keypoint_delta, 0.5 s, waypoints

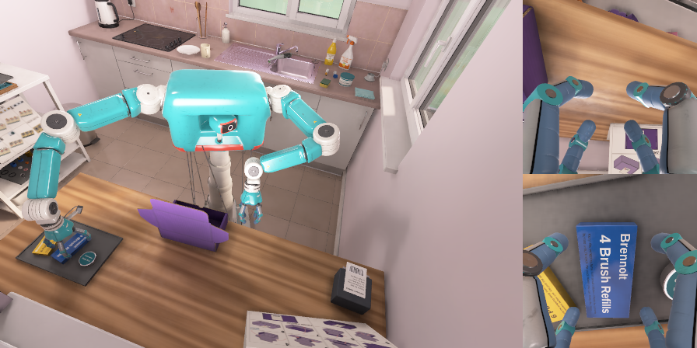R -631 935 478, -1 100 1, 32 1 -95, 102, tips 0 -58 123, 58 0 123, 0 57 123, -57 0 123. L 37 861 579, 1 91 -42, 70 29 65, 47, tips 0 30 123, 30 0 123, 0 -31 123, -31 0 123. Base. Camera 1840, 7 72 69, 100 -10 0

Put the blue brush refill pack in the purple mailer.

R500522500498501503501500494t500500500i500500500m500500500r500500500 L501500501496498496502501502t500500499i500500499m500501499r500500500 B500500500
